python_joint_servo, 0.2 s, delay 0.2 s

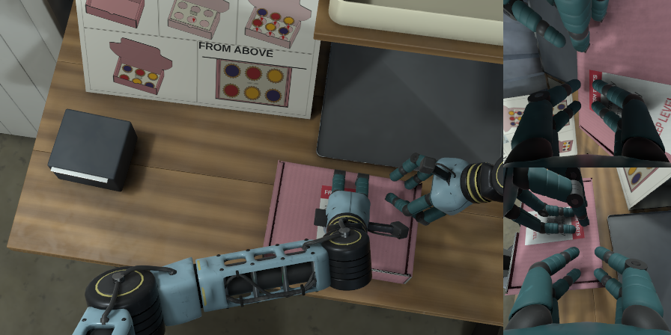R joints 44 16 -35 52 73 -76 10, 571 -86 97, 1 64 -76, 100 -1 1, 20, tips 18 -18 132, 19 18 131, -19 18 131, -19 -18 131. L joints 42 11 -74 82 2 -75 77, 551 2 91, 67 5 -74, -74 -5 -67, 15, tips 19 15 130, 19 -17 131, -19 -17 131, -19 14 130. Torso joints 821. Base. Camera 168 51 1255, 32 9 -94, 23 -97 -2
right.servo_j([0.760, 0.272, -0.604, 0.911, 1.274, -1.328, 0.169])
right.gripper.move(0.020)
right.move_thumb(0.018, -0.018, 0.132)
right.move_index(0.019, 0.018, 0.131)
right.move_middle(-0.019, 0.018, 0.131)
right.move_ring(-0.019, -0.018, 0.131)
left.servo_j([0.738, 0.184, -1.298, 1.431, 0.037, -1.302, 1.343])
left.gripper.move(0.015)
left.move_thumb(0.019, 0.015, 0.130)
left.move_index(0.019, -0.017, 0.131)
left.move_middle(-0.019, -0.017, 0.131)
left.move_ring(-0.019, 0.014, 0.130)
torso.move(0.821)
base.move(0.000, 0.000, 0.000)

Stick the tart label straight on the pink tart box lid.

right.servo_j([0.762, 0.267, -0.607, 0.896, 1.272, -1.330, 0.170])
right.move_middle(-0.019, 0.017, 0.132)
left.servo_j([0.688, 0.226, -1.346, 1.574, -0.005, -1.394, 1.405])
left.gripper.move(0.021)
left.move_thumb(0.019, 0.021, 0.132)
left.move_index(0.019, -0.018, 0.131)
left.move_ring(-0.019, 0.021, 0.133)
torso.move(0.819)
